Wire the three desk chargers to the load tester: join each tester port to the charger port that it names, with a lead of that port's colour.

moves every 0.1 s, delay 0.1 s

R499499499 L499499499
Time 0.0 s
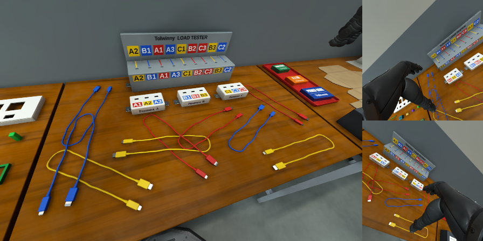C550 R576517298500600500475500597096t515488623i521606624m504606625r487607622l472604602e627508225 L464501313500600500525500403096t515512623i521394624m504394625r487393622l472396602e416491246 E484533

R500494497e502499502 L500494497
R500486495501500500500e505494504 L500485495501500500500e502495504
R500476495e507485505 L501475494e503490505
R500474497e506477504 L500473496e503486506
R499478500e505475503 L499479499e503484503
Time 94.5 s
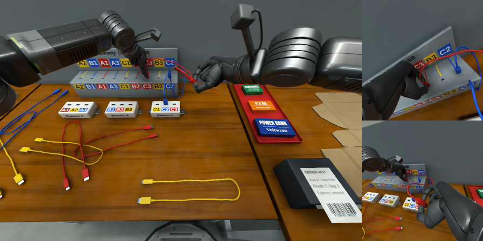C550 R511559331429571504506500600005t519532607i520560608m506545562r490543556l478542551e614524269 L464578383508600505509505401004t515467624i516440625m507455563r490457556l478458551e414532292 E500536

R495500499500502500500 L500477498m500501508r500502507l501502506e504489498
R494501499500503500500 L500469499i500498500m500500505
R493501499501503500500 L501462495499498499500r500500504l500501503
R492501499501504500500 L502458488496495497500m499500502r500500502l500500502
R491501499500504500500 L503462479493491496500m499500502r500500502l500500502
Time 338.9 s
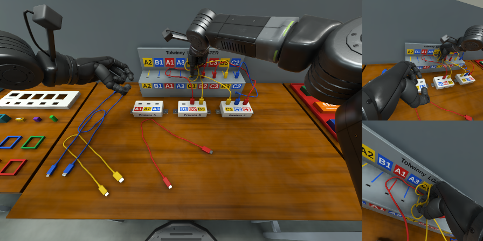C550 R514577383497600507512494599000t515537624i517556625m506545563r490543556l478541551e566525295 L467559332571570504505500400015t517474607i517431607m506456574r490460566l479461559e374540256 E500536

hold
hold
R501504498500501500500t501513496i502487495
R501505497i502486495
R502505497
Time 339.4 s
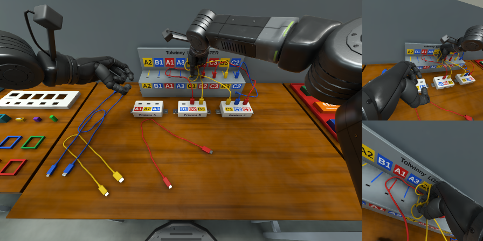C550 R514578383497600507512493599000t515537624i517556625m506545563r490543556l478541551e566525295 L467559332571570504505500400015t517474607i517431607m506456574r490460566l479461559e374540256 E500536

R503505498
R502505501499501500500
R500505503
R499505500
R499505495e498497499
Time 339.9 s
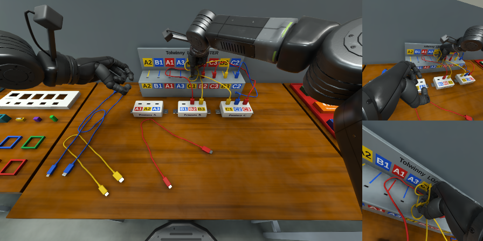C550 R514578384496600507514494599000t514537624i516556625m506545563r490543556l478541551e565525295 L467559332571570504505500400015t517474607i517431607m506456574r490460566l479461559e374540256 E500536

R502505494e502498499
R504505496e500498500
R503504501e498503501
R500504503e494506503 Le501497500
R498504500
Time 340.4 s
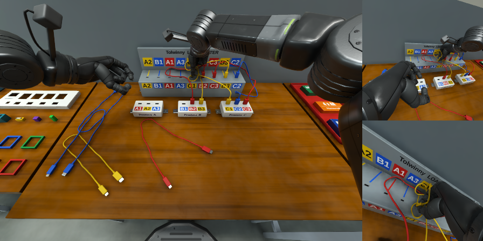C550 R515578383496600507514494599000t514537624i516555625m506545563r490543556l478541551e565523295 L467559332571570504505500400015t517474607i517431607m506456574r490460566l479461559e374540256 E500536

R499504495
R502505494
R504504497
R503504501
R501504503
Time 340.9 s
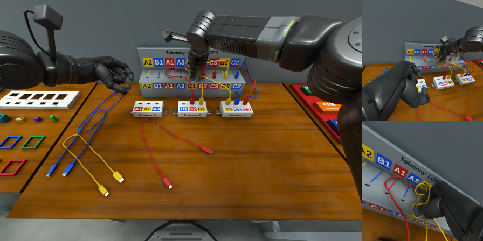C550 R515578382496600507514493599000t513537624i516555625m506545563r490543556l478541551e566524295 L467559332571570504505500400015t517474607i517431607m506456574r490460566l479461559e374539256 E500536

R499505500
R499505496
R501505494
R504505497
R504504501
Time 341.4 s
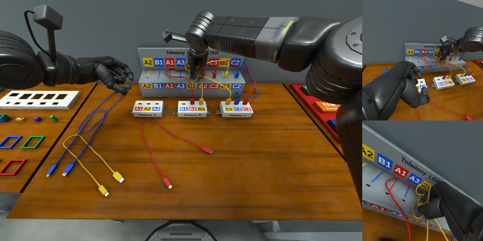C550 R514578382496600507514493599000t513537624i516555625m506545563r490543556l478541551e566524295 L467559332571570504505500400015t517474607i517431607m506456574r490460566l479461559e374539256 E500536

R501505503 L501499499
R500505501
R500505498
R501504496
hold
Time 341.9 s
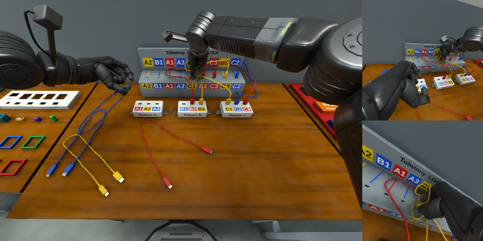C550 R514578383496600507513494599000t513537624i516555625m506545563r490543556l478541551e565525295 L467559332571570504505500400015t517474607i517431607m506456574r490460566l479461559e374539256 E500536

hold
hold
R501505498
R500505497
R501505497
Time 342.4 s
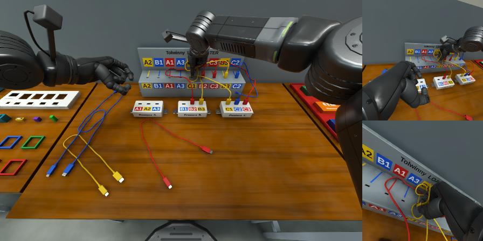C550 R514578383496600507513493599000t513537624i516555625m506545563r490543556l478541551e565524295 L467559332571570504505500400015t517474607i517431607m506456574r490460566l479461559e374539256 E500536

R502505497
R503505501
R501505503499501499500
R499505500
R499505495
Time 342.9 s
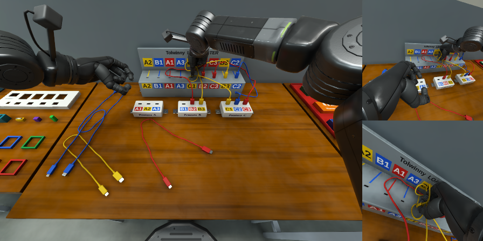C550 R514578383497600507514494599000t513537624i516555625m506545563r490543556l478541551e565525295 L467559332571570504505500400015t517474607i517431607m506456574r490460566l479461559e374539256 E500536

R501505494500500500500
R504505496
R504505501
R501505503
R499505500
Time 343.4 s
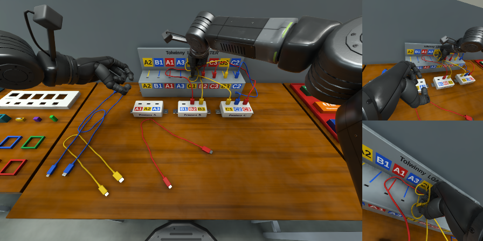C550 R514578383497600507514493599000t513537624i516555625m506545563r490543556l478541551e566524295 L467559332571570504505500400015t517474607i517431607m506456574r490460566l479461559e374539256 E500536

R499505496
R502505495
R504505497
R504505500
R501505502
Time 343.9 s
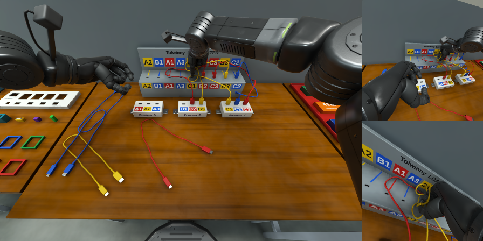C550 R514578383497600507514493599000t513537624i516555625m506545563r490543556l478541551e566525295 L467559332571570504505500400015t517474607i517431607m506456574r490460566l479461559e374539256 E500536

R499505500
R499505496e496499501
R502505495
R504505497
R503505501
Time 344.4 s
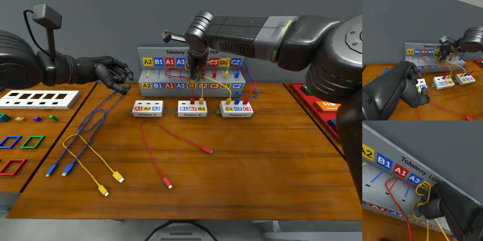C550 R514578382497600507514493599000t513537624i516555625m506545563r490543556l478541551e565524295 L467559332571570504505500400015t517474607i517431607m506456574r490460566l479461559e374539256 E500536

R501505503
R500505501
R501505498
R501505496
hold
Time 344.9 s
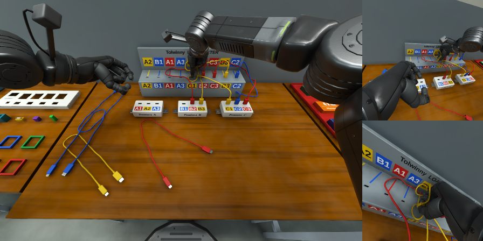C550 R514578383497600507514493599000t512537624i516555625m506545563r490543556l478541551e565524295 L467559332571570504505500400015t517474607i517431607m506456574r490460566l479461559e374539256 E500536

hold
hold
R501506498t504519493i503481492
R500507497t505520492i504480491
R501507497
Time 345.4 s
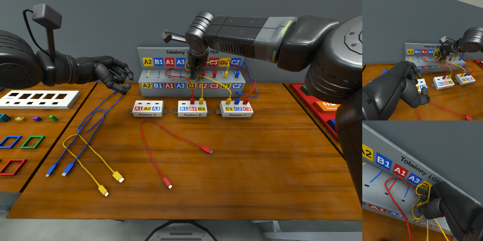C550 R514579383497600507514493599000t513538623i521555626m506545563r490543556l478541551e565524295 L467559332571570504505500400015t517474607i517431607m506456574r490460566l479461559e374539256 E500536

R502506497499501500500
R503506500
R502506502
R501506500
R500506496
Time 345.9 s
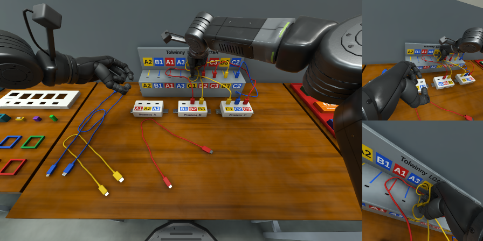C550 R514579383497600507515493599000t511537623i516554625m506545563r490543556l478541551e565524295 L467559332571570504505500400015t517474607i517431607m506456574r490460566l479461559e374539256 E500536

R502506495
R504506497
R504506500
R502506502
R501506500
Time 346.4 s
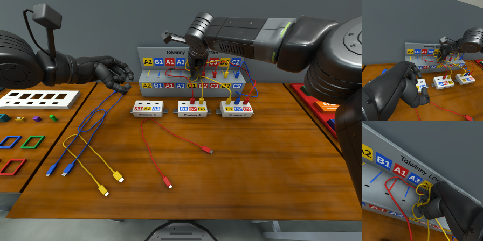C550 R514579383497600507515493599000t511537623i516555625m506545563r490543556l478541551e565524295 L467559332571570504505500400015t517474607i517431607m506456574r490460566l479461559e374539256 E500536

R500506496
R502507495
R504506497
R504506500
R502507502
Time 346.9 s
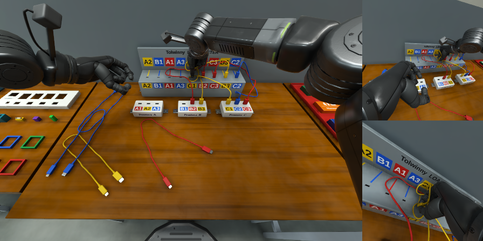C550 R514579382497600507515493599000t512537623i516555625m506545563r490543556l478541551e565524295 L467559332571570504505500400015t517474607i517431607m506456574r490460566l479461559e374539256 E500536

R501507500
R501507496
R502507495
R504507497
R503507500
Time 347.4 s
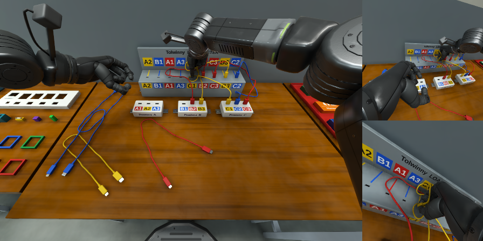C550 R514579382497600507515493599000t511538623i516555625m506545563r490543556l478541551e565525295 L467559332571570504505500400015t517474607i517431607m506456574r490460566l479461559e374539256 E500536

R502507502
hold
R502508498
hold
hold
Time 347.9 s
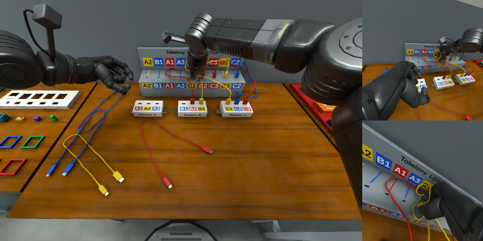C550 R514579383497600507515493599000t511538623i516555625m506545563r490543556l478541551e565525296 L467559332571570504505500400015t517474607i517431607m506456574r490460566l479461559e374539256 E500536

hold
R502507497499501499500
R502507497499502499500
R502507497499502500500
R503507497499502500500e498500500
R503507500499502500500e495500500
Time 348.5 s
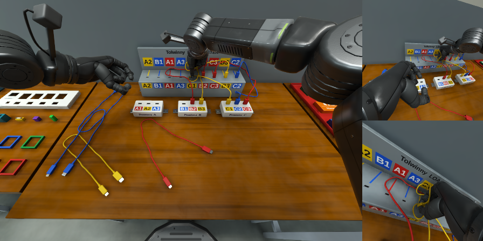C550 R514579383497600508517493598000t511538623i516555625m506545563r490543556l478541551e565525295 L467559332571570504505500400015t517474607i517431607m506456574r490460566l479461559e374539256 E500536

R502507501499503499500e491503502
R500508500
R500508496
R502508496
R504507497
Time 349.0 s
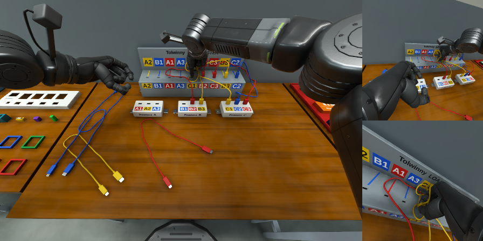C550 R514579383497600508520493598000t511538623i516555625m506545563r490543556l478541551e563524295 L467559332571570504505500400015t517474607i517431607m506456574r490460566l479461559e374539256 E500536

R503507500
R502508502
R501508499
R500508496
R502508495
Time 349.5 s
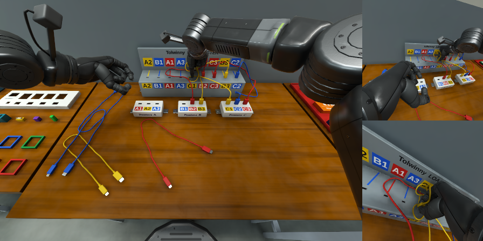C550 R514579383497600508520493598000t511538623i516554625m506545563r490543556l478541551e563525296 L467559332571570504505500400015t517474607i517431607m506456574r490460566l479461559e374539256 E500536

R503508497
R503508500
R502508502
R501508499
R500508496
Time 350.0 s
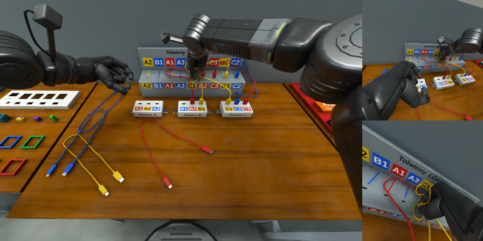C550 R514579383497600508520493598000t511537623i516554625m506545563r490543556l478541551e563525296 L467559332571570504505500400015t517474607i517431607m506456574r490460566l479461559e374539256 E500536

R502508496
R503508497
R503508500
R502508502
R501509500
